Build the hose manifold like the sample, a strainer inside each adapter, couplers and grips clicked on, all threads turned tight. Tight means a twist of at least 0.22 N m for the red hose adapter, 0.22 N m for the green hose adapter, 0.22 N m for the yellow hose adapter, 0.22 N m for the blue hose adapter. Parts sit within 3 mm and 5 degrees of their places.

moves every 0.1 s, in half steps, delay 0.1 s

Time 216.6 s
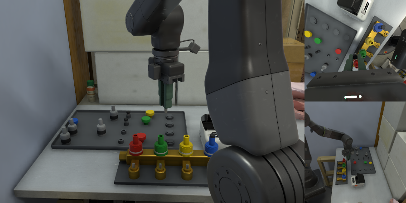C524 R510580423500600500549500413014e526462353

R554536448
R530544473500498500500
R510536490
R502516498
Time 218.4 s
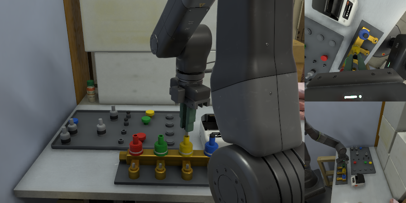C524 R521591411498600502550502413014e529461351

R500508498
R500508498
hold
hold
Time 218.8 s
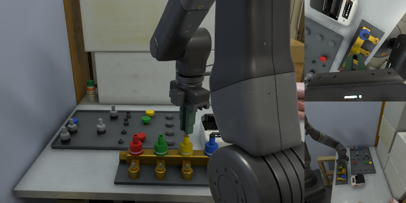C524 R521593411498600502550502413014e528462353

hold
R500506500
R500512500
R500514500
R502512498
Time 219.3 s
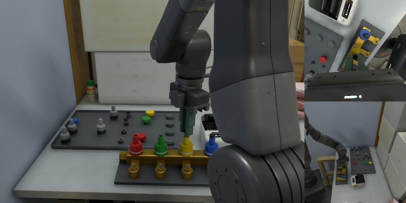C524 R521595411498600502550502413014e527462355

R500508498
R500504500
R500502500
hold
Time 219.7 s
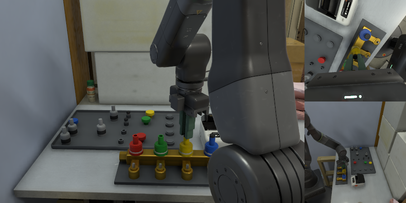C524 R521596411498600502550502413014e527463357

hold
R500500500500500500512
hold
hold
hold
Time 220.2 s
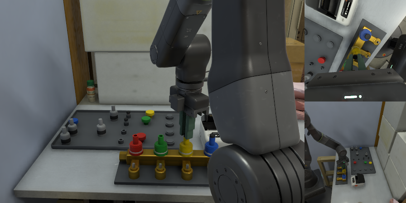C524 R521597411498600501550502413020e527463357

R502494498
R502472498
R498448500
R490438512
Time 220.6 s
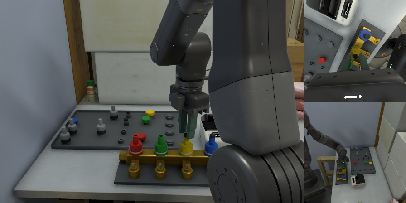C524 R521594411498600502550502413026e528462354

R478442528
R462460549
R447478568
R439494580500498498500
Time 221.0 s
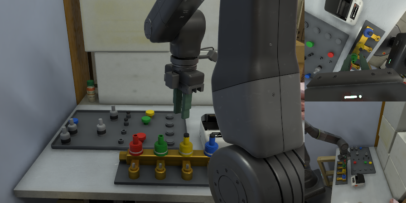C524 R517582417498600502550503413026e529461350

R439504580
R438510578
R438514578500500500500
R440516577
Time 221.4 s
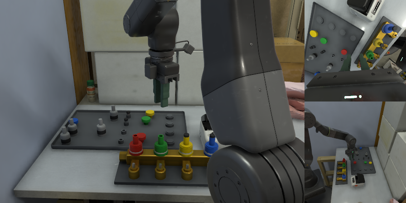C524 R503583435499600501550501414026e520466364

R440518577500498500500
R440520575
R442524575
R443528573
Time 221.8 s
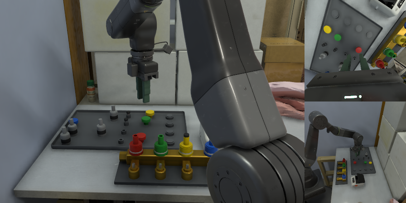C524 R489587452500600500551500414026e511475379

R443532571500498500500
R448542566
R457552556
R474550535
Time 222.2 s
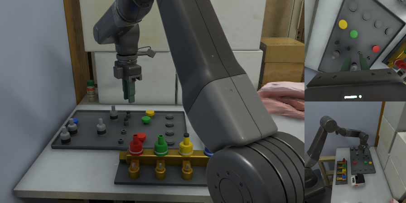C524 R477595468500600500552500415026e501488393

R488542514
R498522502
hold
R502498498
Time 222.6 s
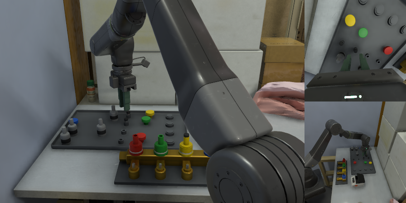C524 R473604473500600500552500415026e497496399

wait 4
R502498498
hold
hold
R502516498
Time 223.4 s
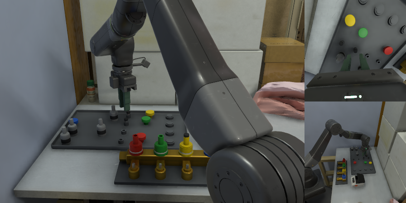C524 R473604473500600500552500415026e498495399

R502534498
R502544500
R502540500
R502530498
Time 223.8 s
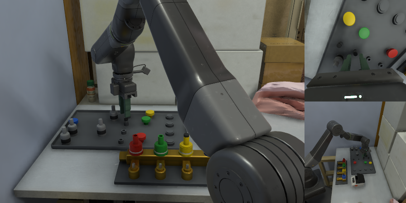C524 R473611473500600500552500415026e496498401

R500520498
R500510498
hold
R502498500
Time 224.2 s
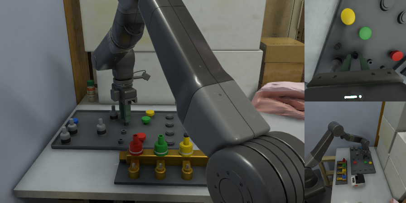C524 R473615473500600500552500415026e495501402

hold
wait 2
R500498498500500498496
hold
hold
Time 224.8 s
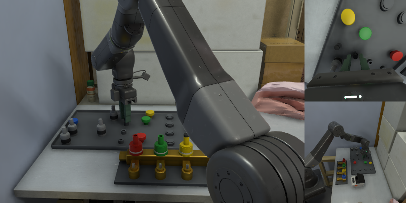C524 R473615473501600500552500415026e495501402

hold
R502498500500500502496
hold
R502498498500500500496
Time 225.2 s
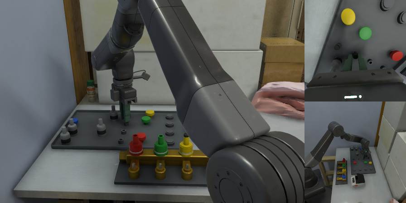C524 R473615473500600500552500415018e495501403

hold
R502498498500500500496
hold
R502492500500500500496
R500482500
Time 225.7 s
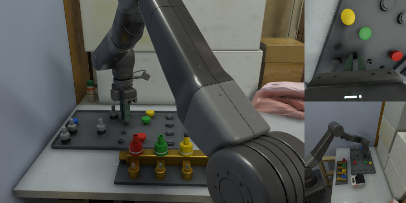C524 R473615473500600500552500415013e495501402

R500466498
R502452498
R503432495
R507410491
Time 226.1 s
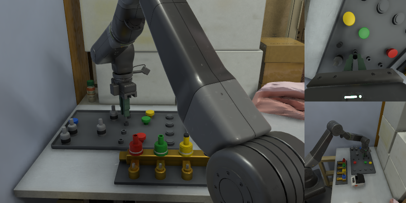C524 R473609473500600500552500415013e497498400

R512402476
R523406456
R533426433
R542454416
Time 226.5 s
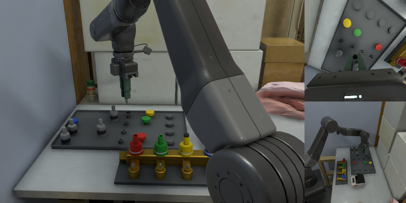C524 R476589468500600500552500415013e502486390

R547474407
R551482404
R550486402
R550488402
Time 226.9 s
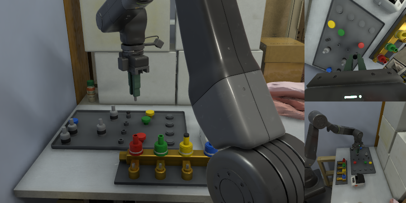C524 R486582449500600500552500415013e511473374

R550490402
R550496400
R549506404
R546522411
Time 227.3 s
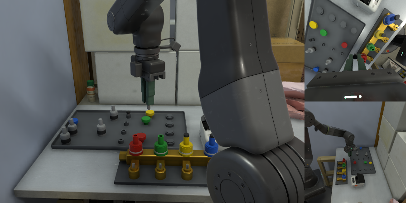C524 R497580427500600500552500415013e520464358

R533536431
R518544462
R508536486
hold
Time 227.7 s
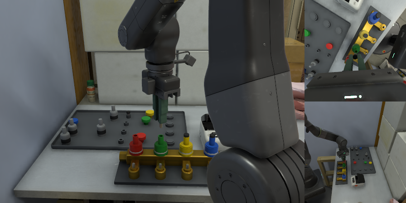C524 R504587412500600500552500415013e523462351

R502502498
hold
hold
hold
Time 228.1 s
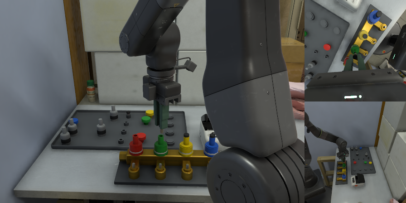C524 R504589412500600500552500415013e523462353

hold
R500500500
hold
R500500500
R500500500
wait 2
R500504498505500505500
R498506498510500509500
R500506498
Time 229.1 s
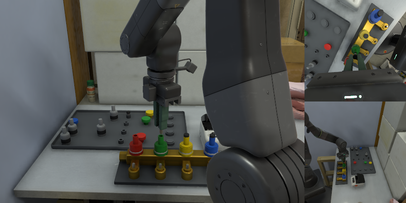C524 R504590412498600502552503415013e523462353

R500506498502500502500
R500506500
R500506500
R500508500
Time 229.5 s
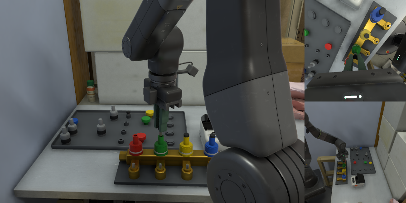C524 R504592412496600504552506415013e523462352

R500508500
hold
hold
hold
R502506498
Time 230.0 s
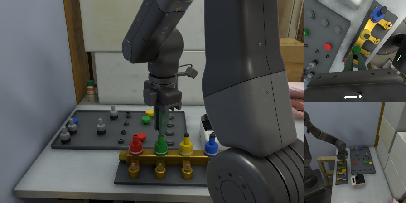C524 R504593412496600504552505415013e522463354

R502512498
R500516500
R500514500
R500508498
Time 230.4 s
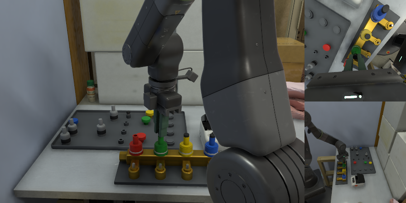C524 R504596412496600504552505415013e521463355

R500504498
R502502500
hold
hold
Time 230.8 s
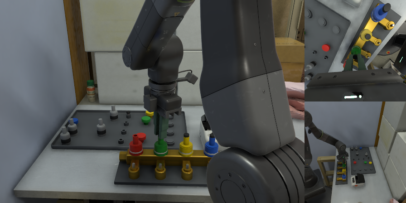C524 R504597412496600504552505415013e520464356

hold
R500500498500500500513
hold
hold
hold
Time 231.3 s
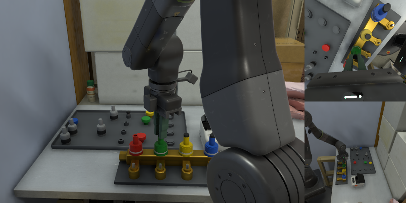C524 R504597412496600504552505415013e520464356

hold
hold
R500484500
R500456500
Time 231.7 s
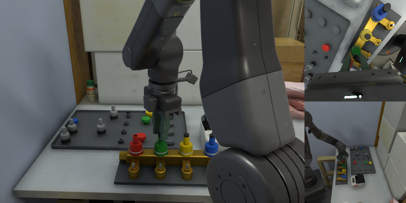C524 R504597412496600504552505415026e520464357

R497438509
R492436526
R480450550
R470472576498498498500
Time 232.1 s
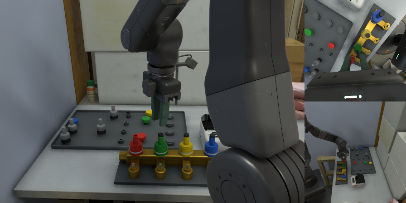C524 R503585415496600504552506415026e525461350

R463490594
R462502598498498498500
R464508596
R464512596500498498500
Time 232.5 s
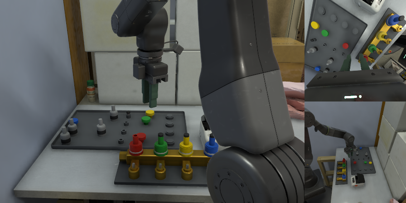C524 R495582434497600502553503415026e518466363

R463514594
R463516594500498500500
R463518594500498500500
R465520593500498500500
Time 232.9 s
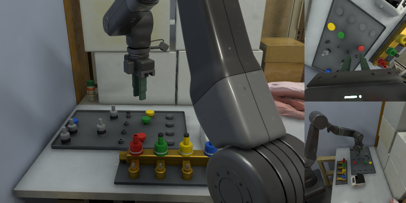C524 R487585455499600501554502416026e510476380

R465524591500498498500
R465530589
R466538585500498500500
R471548578500498500500
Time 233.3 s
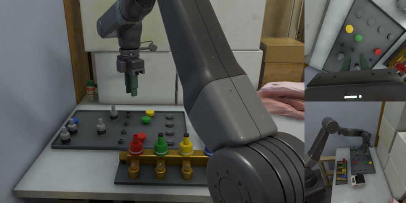C524 R479591476500600500555500417026e502490396

R478552559
R489550530502498500500
R498534511
hold
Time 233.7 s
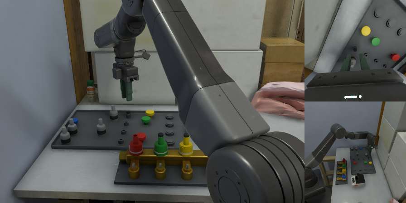C524 R474602489500600500556500417026e497505407

R500500500
hold
hold
hold
